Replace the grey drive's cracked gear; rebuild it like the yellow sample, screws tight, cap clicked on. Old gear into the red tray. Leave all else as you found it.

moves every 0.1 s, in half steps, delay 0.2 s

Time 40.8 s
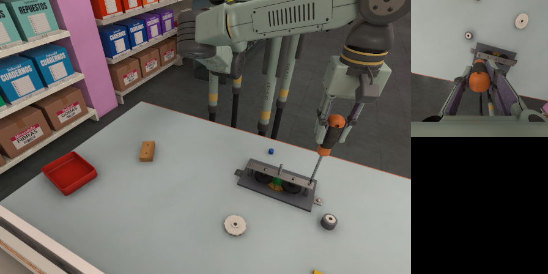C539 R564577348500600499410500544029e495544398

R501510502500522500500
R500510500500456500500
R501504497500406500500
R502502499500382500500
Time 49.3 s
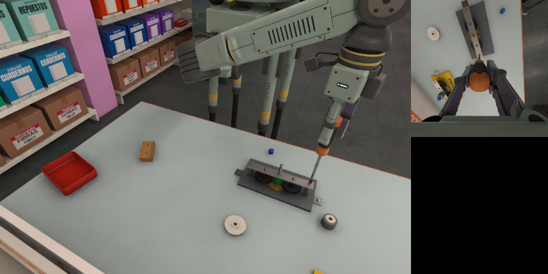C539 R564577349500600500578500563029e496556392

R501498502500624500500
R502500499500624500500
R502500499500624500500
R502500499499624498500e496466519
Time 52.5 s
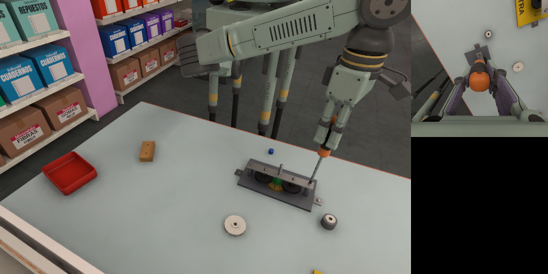C539 R565578348500600499444499417029e495554393

R498502501501376502500
R498502501501374502500e499504498
R499502503501374502500e499496503
R498502501501378502500
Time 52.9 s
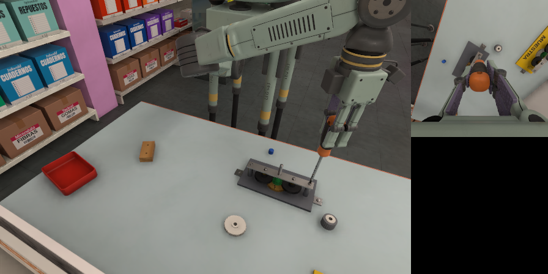C539 R565578348501600500529499404029e495554393

R498502501500376500500e498498501
R498502501501376502500e498498501
R498502501500378500500
R498502501498378501500e498498501
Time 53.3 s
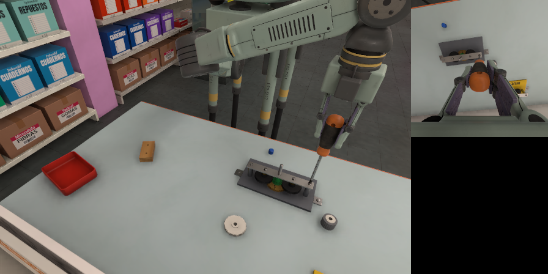C539 R565578349501600500592500461029e495554393

R497502499501378502500
R498502497501378502500
R498502497501382502500
R499502498500426500500
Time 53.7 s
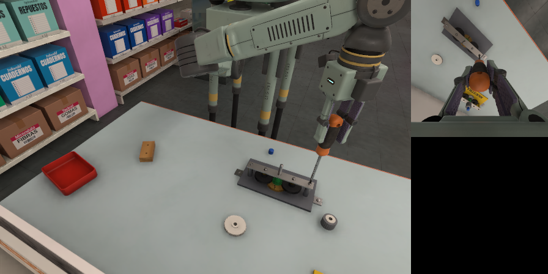C539 R564578349500600500588500547029e495555392

hold
hold
hold
R500496500
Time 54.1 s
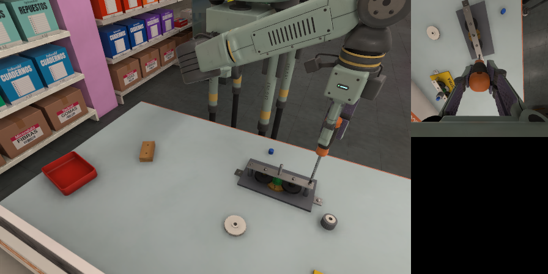C539 R564578349500600500569500573029e496557392

R500490500498508501500
R501490502498548501500
R501494502500594500500
R503498501500618500500e495472515
R503498501499624498500
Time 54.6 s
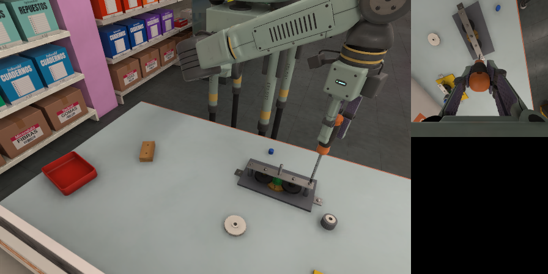C539 R564577349499600500588501547029e496555393

R503498501499622498500
R502500499499624498500
R502500499500624500500
R502500499500624500500
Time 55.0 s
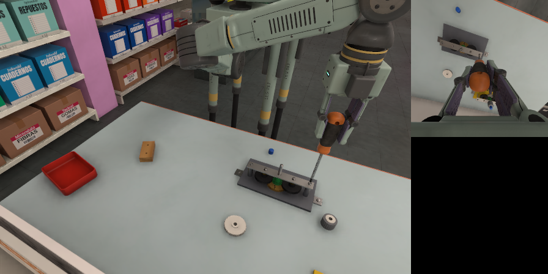C539 R565577349500600500592500462029e495549396

R501498497499622498500
R499500498499622498500e498488508
R499500498499622498500e499496503
R501500497500624500500e501506497
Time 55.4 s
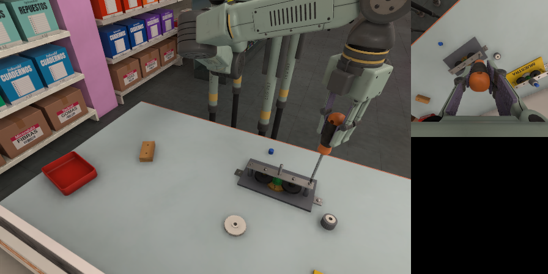C539 R565577348500600500529500404029e495544399

R501498497500622500500
R500500500500624500500e502502499
R497498499499622498500e498500501
R499500498499622498500e498506497
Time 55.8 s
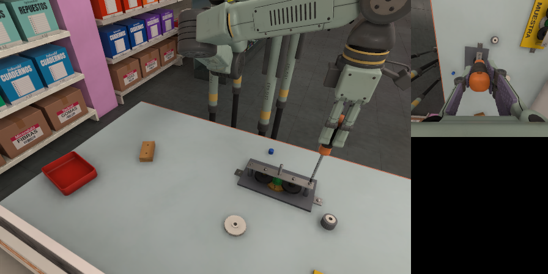C539 R565577348500600499444499417029e495544399

R499498498500624500500e500498500
R500500500500624500500e501504497
R497500499500626500500
R497500499500622500500e498502501
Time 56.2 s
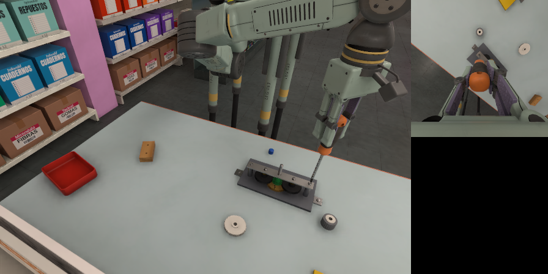C539 R565577348500600499400500490029e495544398

R497498502500622500500
R498502501500616500500e498508497
R498506501500574500500e496516493
R500514500500524500500
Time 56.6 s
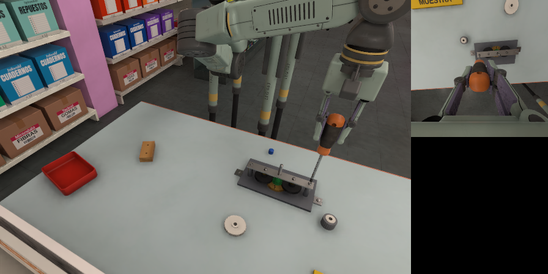C539 R564577348499600499427500569029e495543399

R502510499500458500500
R502502499500406500500
R502502499500380500500
R502502499500376500500e500520488
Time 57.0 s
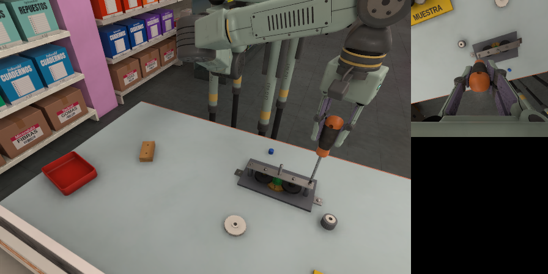C539 R564578348499600499416500554029e495548397

R502502499500376500500
R503502501500376500500
R503502501501374502500
R503502501501374502500
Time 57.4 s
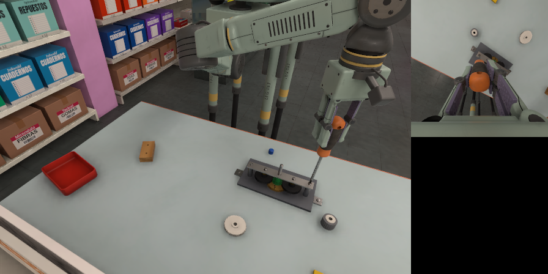C539 R565578348500600499405500470029e495552394

R501502502500376500500e499504498
R498502501502378499500
R499502503500376500500e497496502
R501502502501376502500e501496502
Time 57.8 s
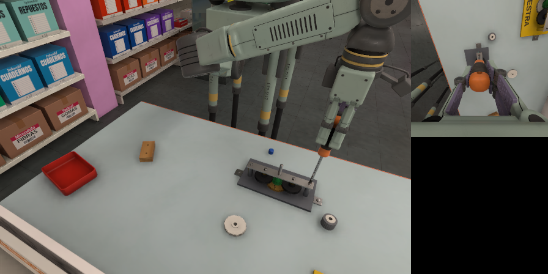C539 R565578348501600499463499407029e495554393

R499502503501378502500
R498502501501378502500e499496503
R498502501501376502500
R498502501500376500500e497498502
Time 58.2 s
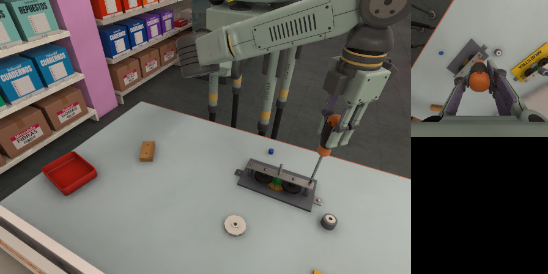C539 R565578349500600500548500412029e495554393

R498502501500376500500e498498501
R497502499500376500500
R497502499501376502500e499496503
R497502499501376502500
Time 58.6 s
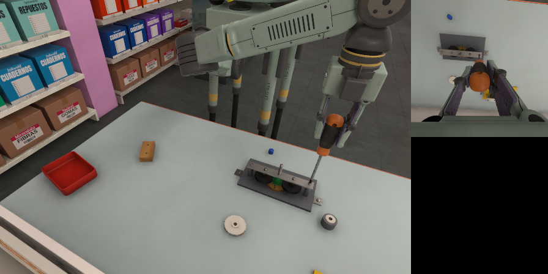C539 R565578349501600500598500482029e495554393

R497502499500378500500
R499502498498382501500
R499502498500426500500
R500502500500470500500
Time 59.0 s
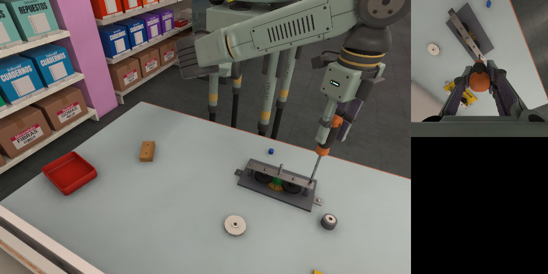C539 R564578349500600500578500563029e495556392

R500502500
hold
R500502500500500500500
R500496500
R502490499500508500500
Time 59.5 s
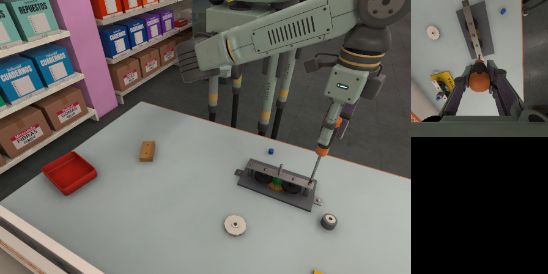C539 R564578349500600500569500573029e495557392

R502490499500550500500
R501494502500596500500
R501498502500620500500
R503498501500624500500
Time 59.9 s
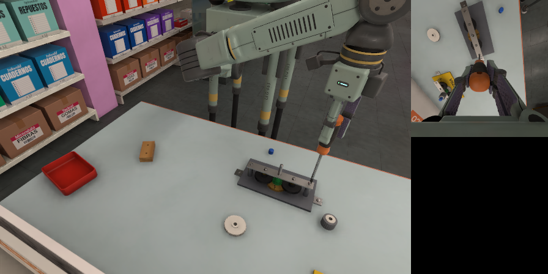C539 R564577349500600500583500556029e496554393

R503500501500624500500
R502500499500626500500
R502500499499622498500
R502498499499622498500e499464520
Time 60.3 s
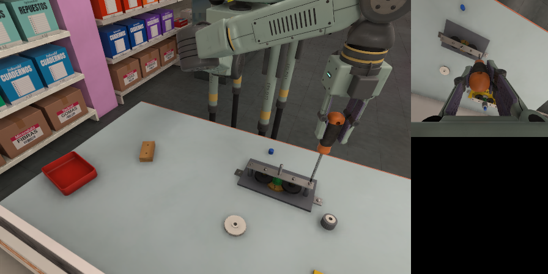C539 R565577349500600500596500471029e495549396

R502498499500622500500e501474516
R501498497500622500500e502490506
R501500497500624500500e500500500
R499500498500626500500e499502498
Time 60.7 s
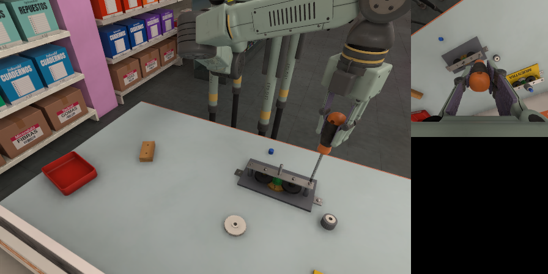C539 R565577349500600500540500408029e495544398

R499500498500624500500
R499500498500624500500e500500500
R499498498500624500500e499498503
R499500498499624498500e498506497
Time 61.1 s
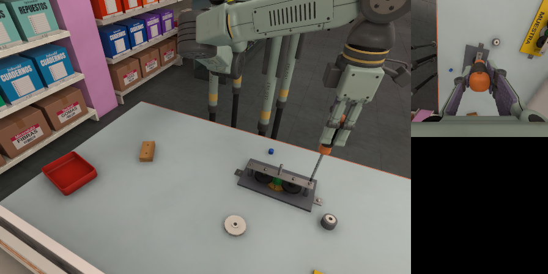C539 R565577348500600500454500411029e495544399

R497500499498626501500e499498503
R497500499500624500500e499504498
R498500501500622500500e501498502
R498500501500622500500e499502498
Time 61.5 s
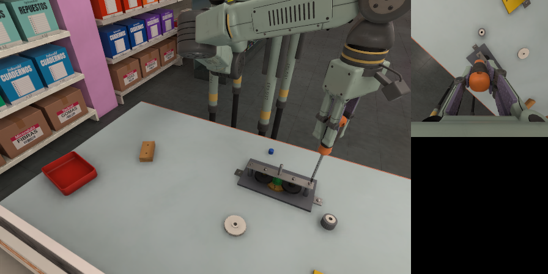C539 R564577348500600499402500480029e495544399

R498500501500626500500
R498500501500616500500e499502498
R498506501500572500500
R500512500500522500500e496518491
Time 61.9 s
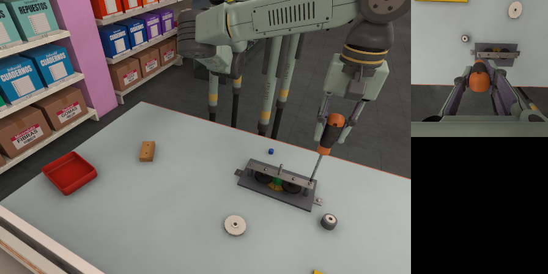C539 R564577348500600499421500562029e495543399

R502510499500456500500
R502504499500408500500
R502502499500382500500
R502502499500376500500e501520490
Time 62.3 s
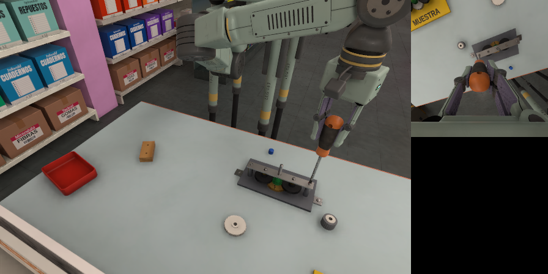C539 R564578348499600499422500562029e495547397

R502502499500374500500
R502502499501376502500
R503502501501376502500
R501502502500376500500
